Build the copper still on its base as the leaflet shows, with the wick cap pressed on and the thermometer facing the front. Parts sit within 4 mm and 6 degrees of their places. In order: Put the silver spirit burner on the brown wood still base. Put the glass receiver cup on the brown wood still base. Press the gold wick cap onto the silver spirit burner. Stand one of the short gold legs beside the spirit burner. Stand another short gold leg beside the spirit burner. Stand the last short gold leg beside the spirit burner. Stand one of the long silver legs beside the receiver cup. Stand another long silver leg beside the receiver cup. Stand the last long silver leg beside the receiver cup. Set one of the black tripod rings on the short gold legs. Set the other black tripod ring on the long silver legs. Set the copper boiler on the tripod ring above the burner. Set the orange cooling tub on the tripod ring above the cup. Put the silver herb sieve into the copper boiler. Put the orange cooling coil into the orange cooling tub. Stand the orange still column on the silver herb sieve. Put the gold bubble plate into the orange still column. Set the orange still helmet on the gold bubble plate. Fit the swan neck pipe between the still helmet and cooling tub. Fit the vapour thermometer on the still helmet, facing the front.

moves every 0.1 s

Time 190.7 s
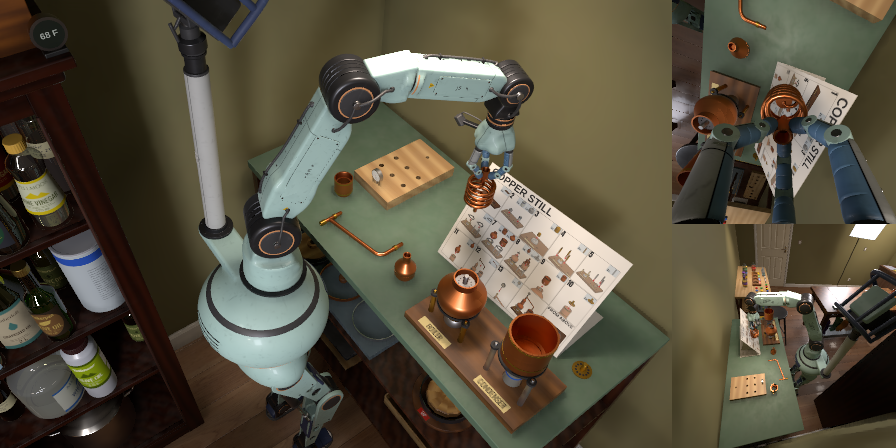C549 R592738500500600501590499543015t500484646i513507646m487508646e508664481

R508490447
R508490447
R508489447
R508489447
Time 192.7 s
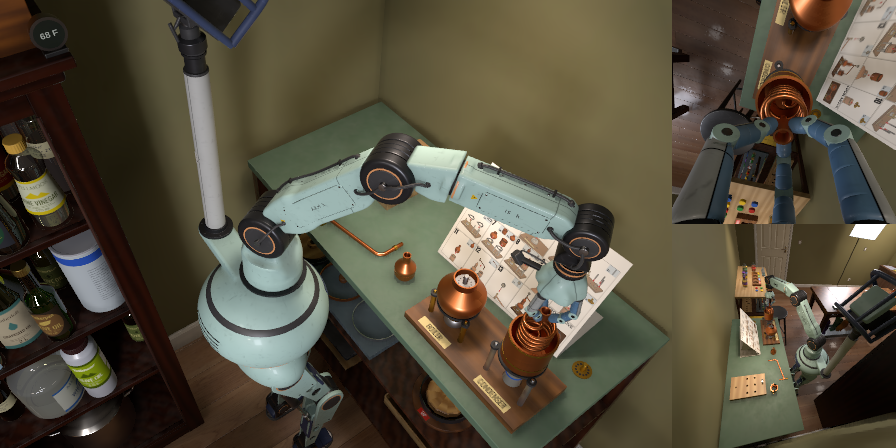C549 R607747408500600500590500543015t500484646i513507646m487508646e528681445

R500513501
hold
hold
hold
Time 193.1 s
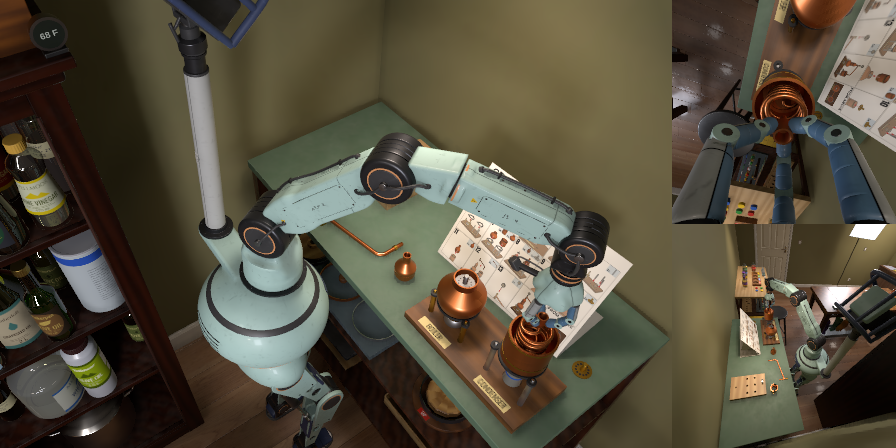C549 R607750409500600500590500543015t500484646i513507646m487508646e528681445

hold
R500500499501500501500
R500501499
R501503499
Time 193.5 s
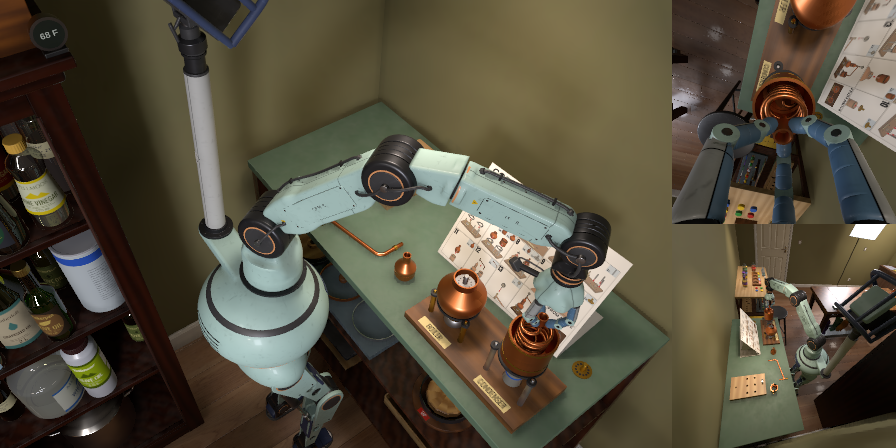C549 R607751408499600501590500543015t500484646i513507646m487508646e529682444

R500504500
R500505501
R500505500
R500505500
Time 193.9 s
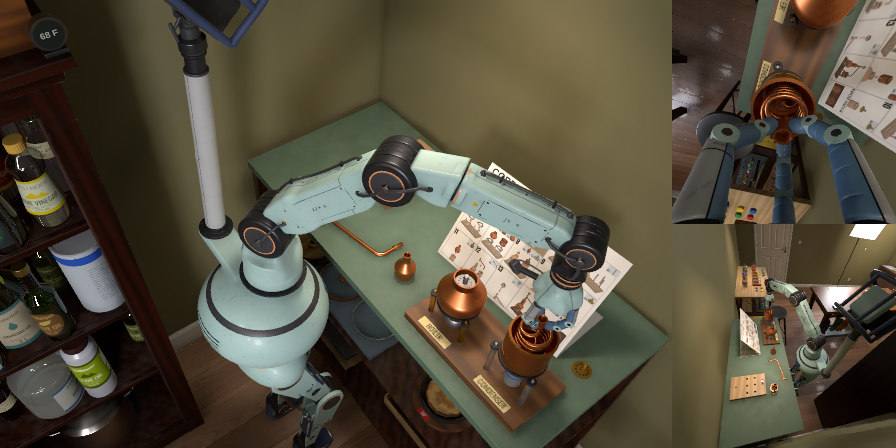C549 R607753408499600501590500543015t500484646i513507646m487508646e529682444

R500505500
R500505500
R499505500
R499504500
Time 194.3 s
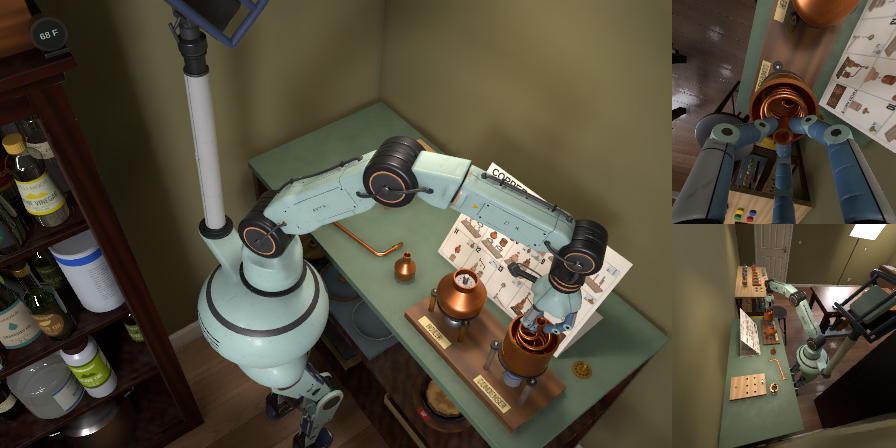C549 R607755408499600501590500543015t500484646i513507646m487508646e529682444

R500504500
R500505500
R500505500
R500505500
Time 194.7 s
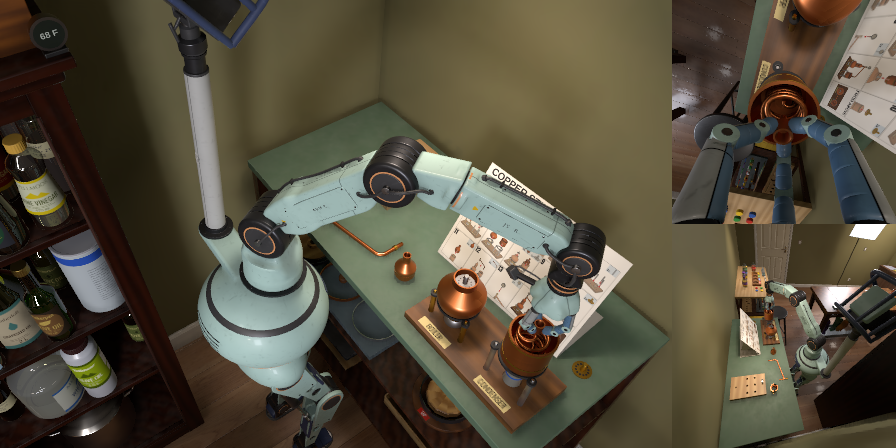C549 R607758408499600501590500543015t500484646i513507646m487508646e529683444

R500505500
R500504500
R500504500
R500504500
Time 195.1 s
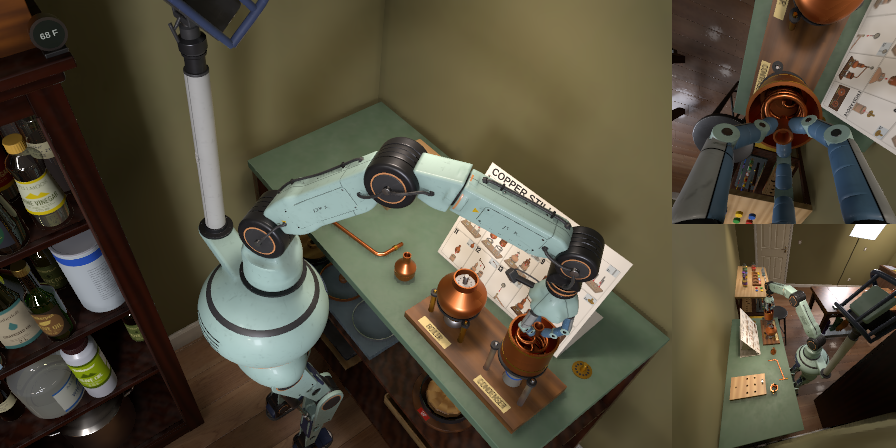C549 R607760408499600501590500543015t500484646i513507646m487508646e530683444

R500504500
R500503500
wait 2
R500501500t500510495i489493494m511493494
R500500500t500499500i499500500m501500500
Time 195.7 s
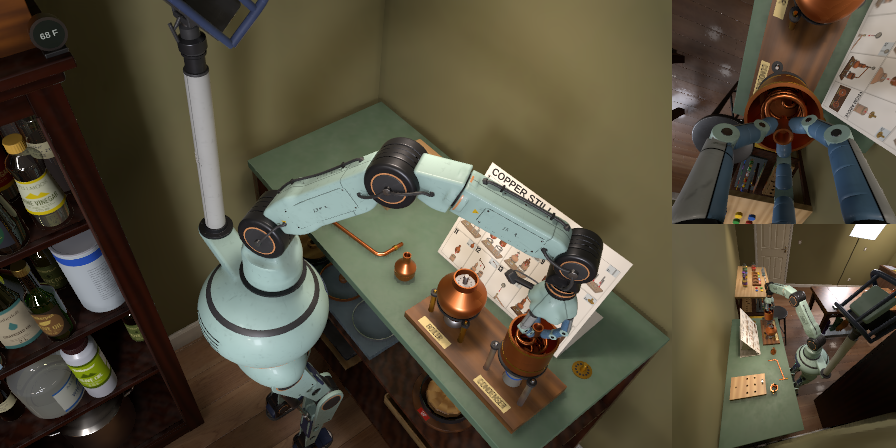C549 R607761408499600501590500543016t500483646i514507646m487508646e530683444

Rt500498500i502501500m498501500
R500498500t500496500i503502500m496502500
R500491500t500490500i510506500m490506500
R499482501t500477500i522513500m479512500
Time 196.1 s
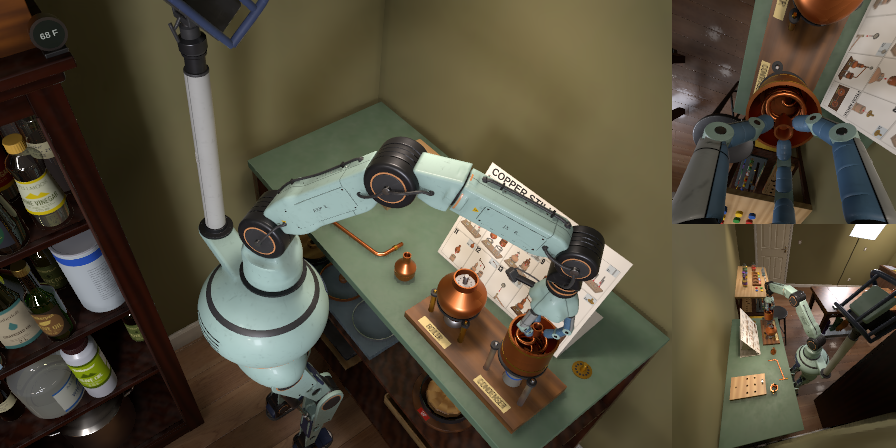C549 R607758408499600501590500543031t500475646i520511646m480512646e530683444

R497473505t500469500i528516500m472516500
R493469512t500478500i521513500m479512500
R484477527
R475490540
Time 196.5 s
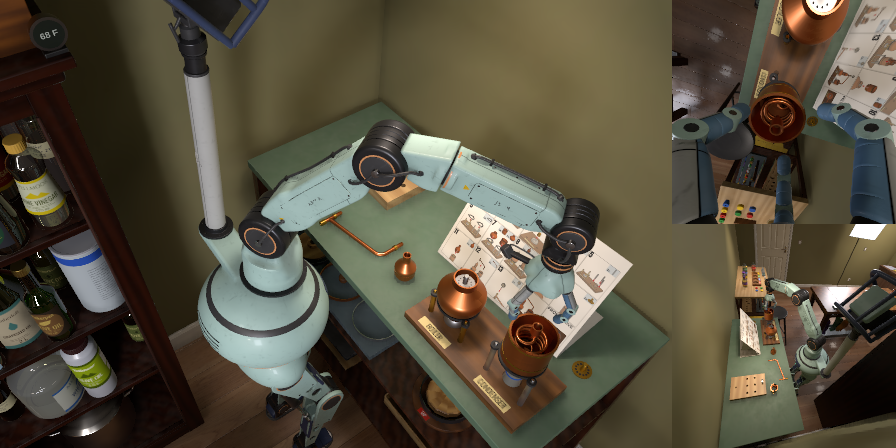C549 R602748417500600501590500543085t500449646i544526647m456525647e524676448

R472499546m498501500
R472506547i501500500
R472511546
R472513545
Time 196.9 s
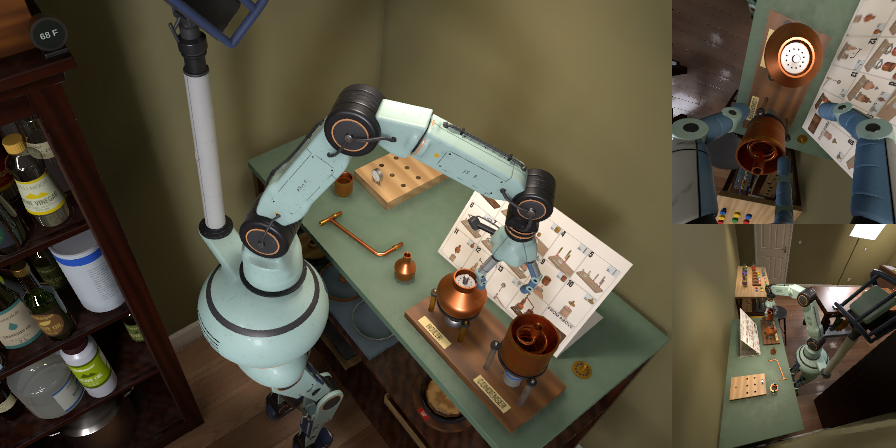C549 R590751437500600501590500543087t500449646i545526646m455526647e511665460

R472513546
R473514546
R473515545
R473515544
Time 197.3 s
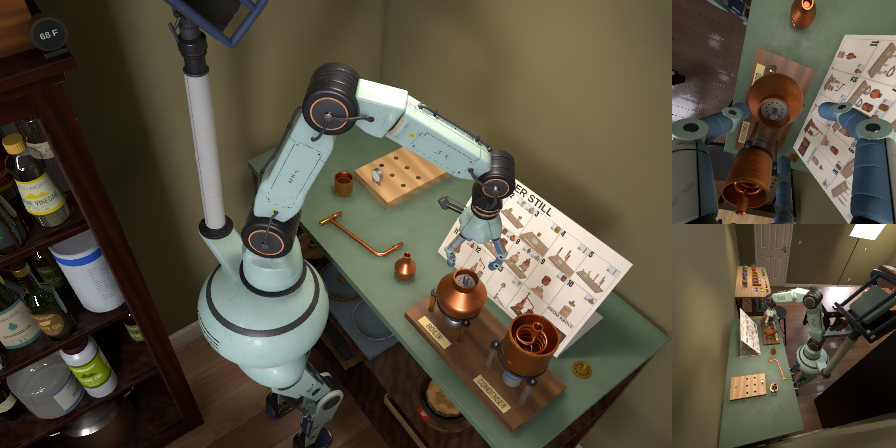C549 R578757457500600501590500543087t500449646i545526646m455526647e500660468

R473514545
R473514545
R472515545
R473515545
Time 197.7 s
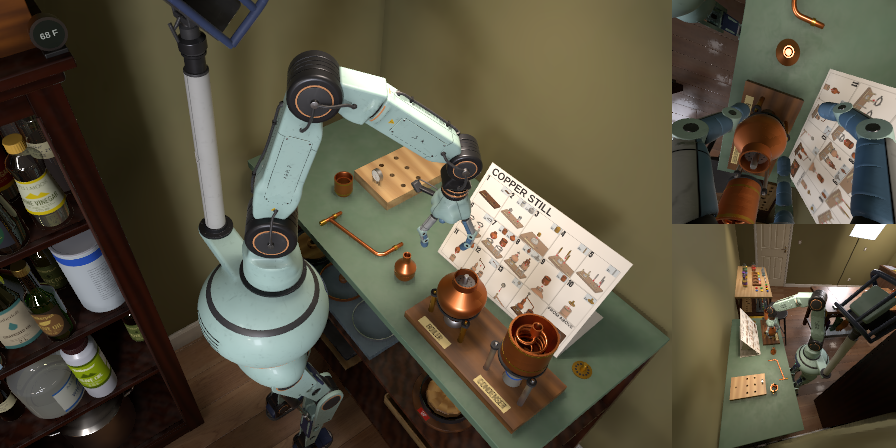C549 R565764476500600501590500543087t500449646i545526646m455526647e492657473

R473515546
R473515545500500500500
R473515545
R473514545
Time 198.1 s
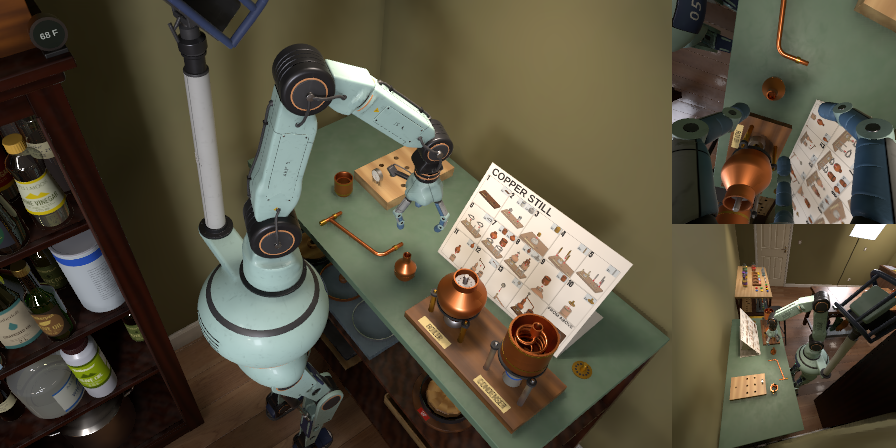C549 R555770494500600500590500543087t500449646i545526646m455526647e486656477

R473514546
R473515546
R473515546
R473515545
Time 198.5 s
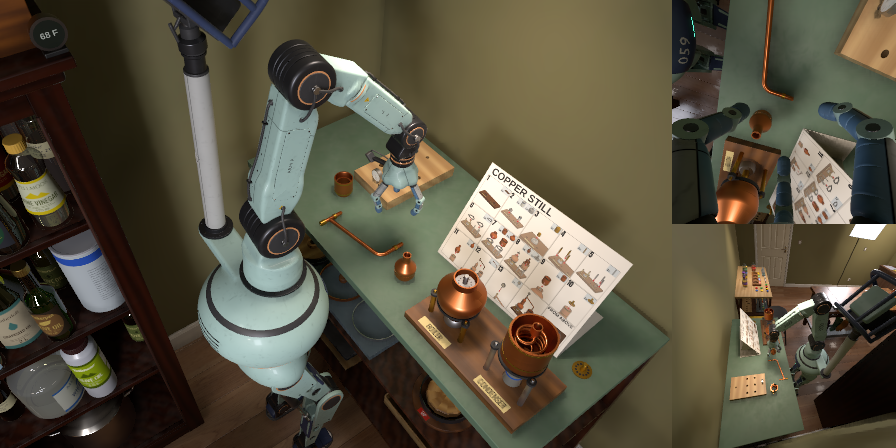C549 R541777516500600500590500543087t500449646i545526646m455526647e486656481

R473515545
R474515545
R473515547
R473515547501500500500
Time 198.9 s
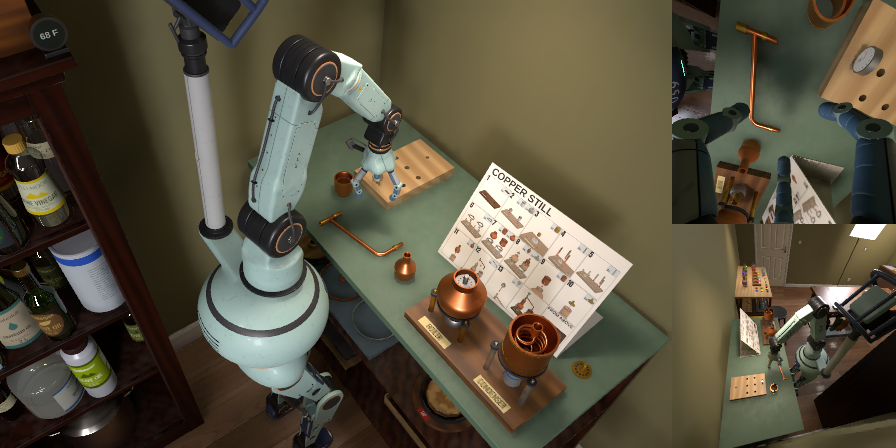C549 R529784536500600500590500543087t500449646i545526646m455526647e488658489

R474516546
R473517546
R474517546
R475518544
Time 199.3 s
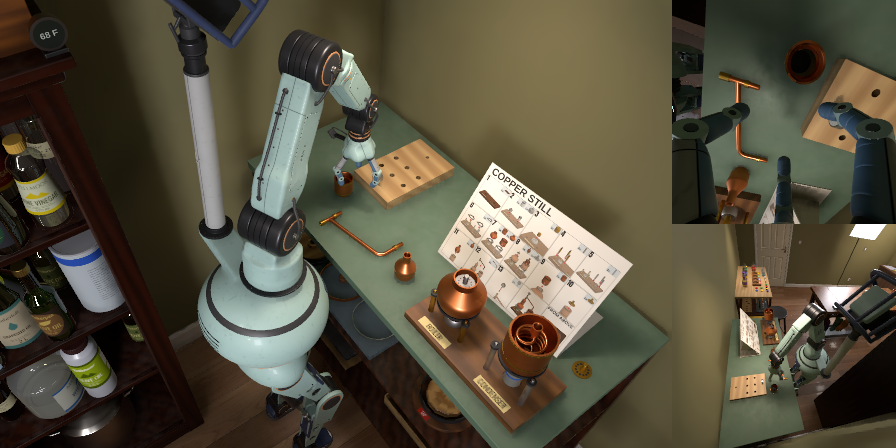C549 R517791555501600500590499543087t500449646i545526646m455526647e489662502

R477519539
R480520534
R487519525
R492517516
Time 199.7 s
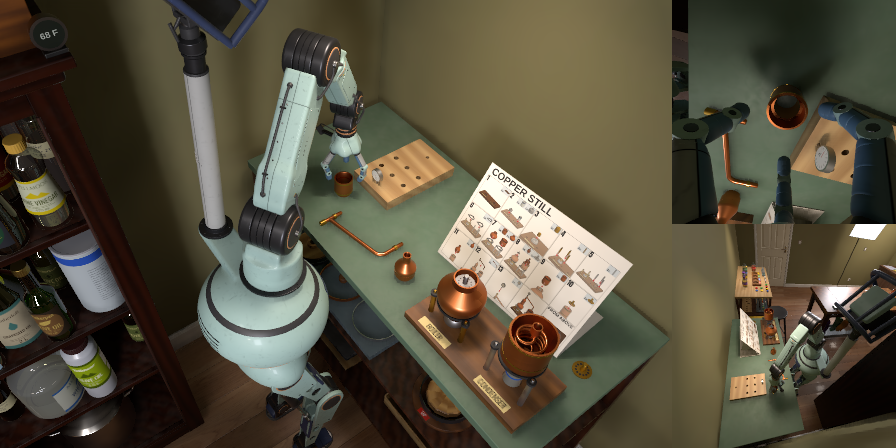C549 R509799568500600501590499543087t500449646i545526646m455526647e489669515

R496511508
hold
hold
hold
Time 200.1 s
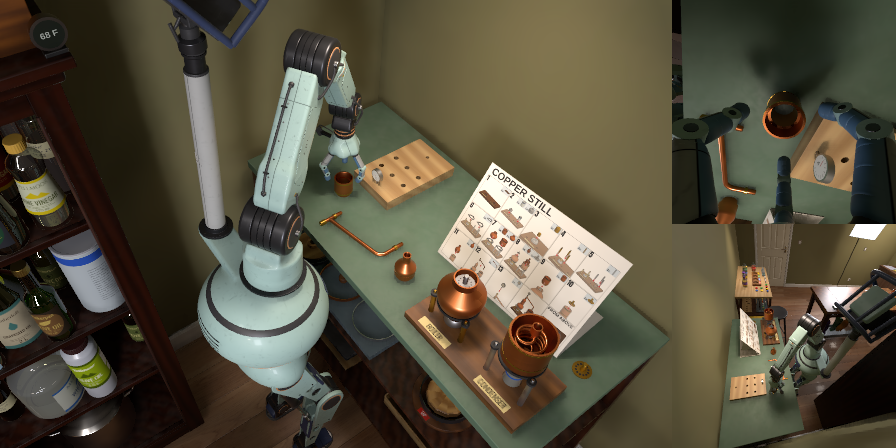C549 R508801569500600501590499543087t500449646i545526646m455526647e489670518

R501511500t500505500i496498500m504497500
R501522500
R501524501t500505500i496498500m504498500
R500518500t500505500i496498500m504498500
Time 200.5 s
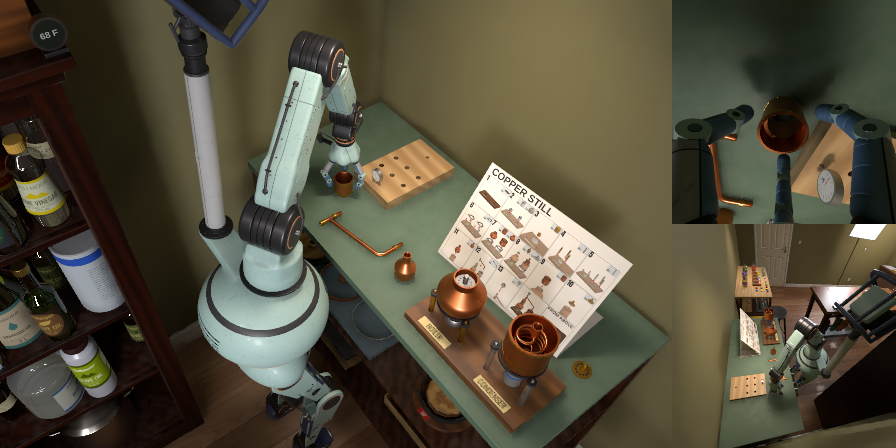C549 R508808570500600501590500543079t500453646i542524646m459524647e491674522

R500510500t500505500i496497500m505498500
R500503500t500505500i496497500m504498500
Rt500505500i496498500m504498500
Rt500505500i496498500m504497500
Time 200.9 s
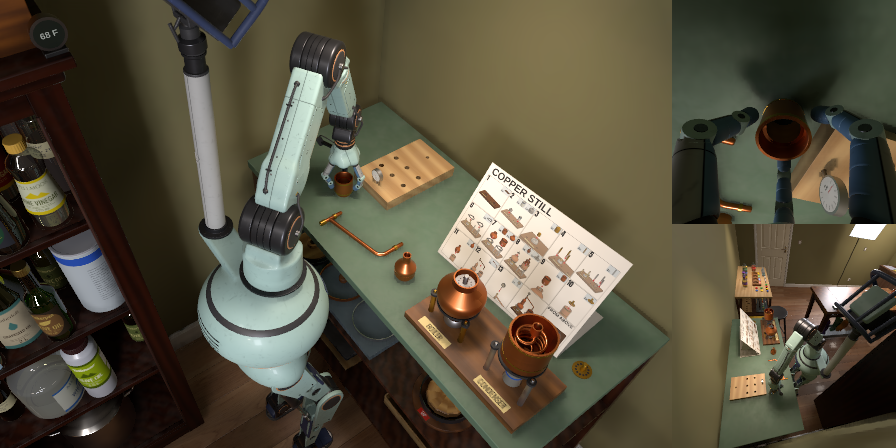C549 R508811570500600501590499543067t500460646i537521647m464521647e492675523

Rt500504500i496498500m504497500
Rt500504500i496498500m504497500
Rt500504500i496498500m505498500
Rt500504500i496498500m505498500
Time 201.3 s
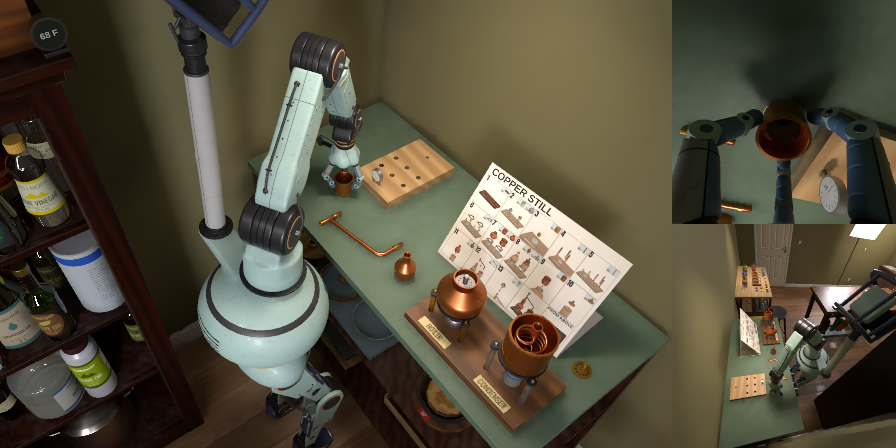C549 R508811570500600501590499543057t500464646i533519647m468518647e492675523

Rt500499500i496497500m505498500
Rt500499500i496497500m500499500
Rt500501500i499500500m501499500
Rt500508498i492496497m509495497
Rt500514496i485492494m516491494
Rt500516495i480489492m521488491
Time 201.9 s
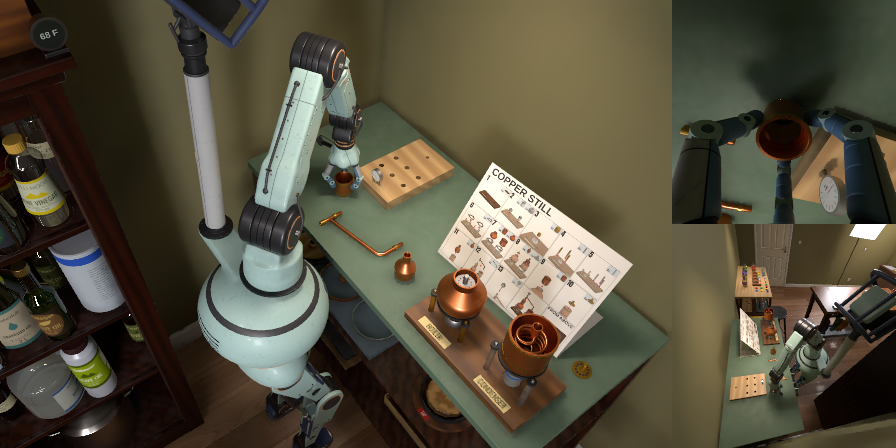C549 R508811570500600501590499543051t500466646i529517646m471517646e492675523

R500498500
R500492500
R501484498
R506477490
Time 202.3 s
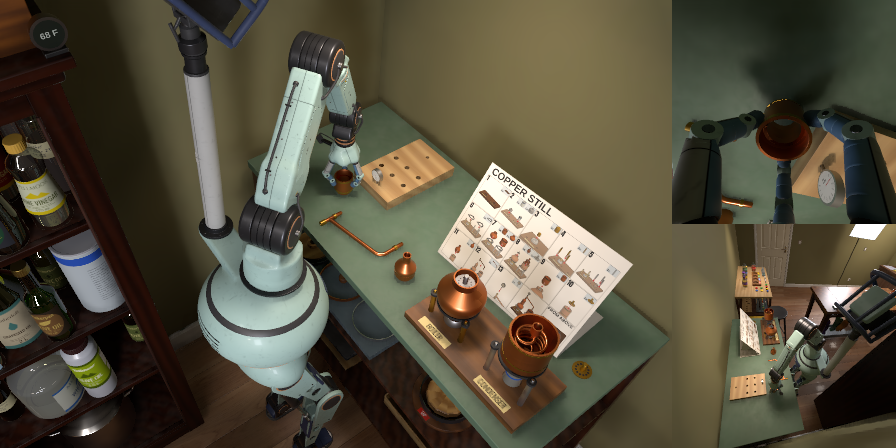C549 R508807569500600502590499543050t500467646i529516646m471517646e491673521

R511474480
R517474470
R521474463
R524475459
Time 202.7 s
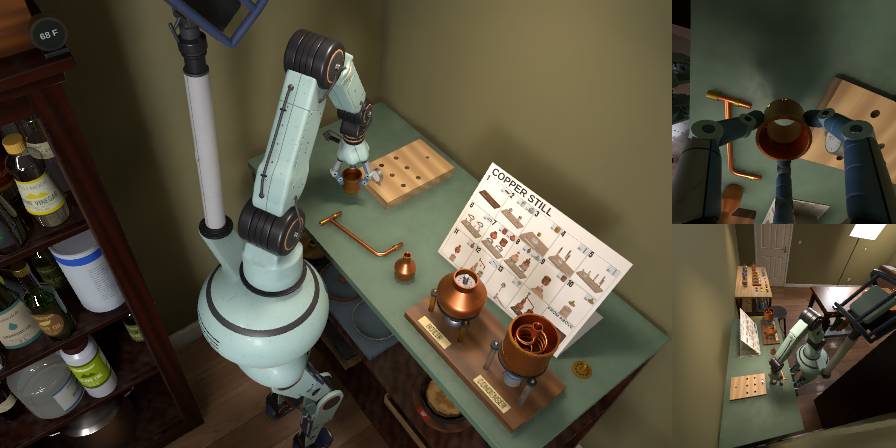C549 R514798560500600502590499543050t500467646i529516646m471517646e490665508

R525477457
R525478456
R525479457
R525479456
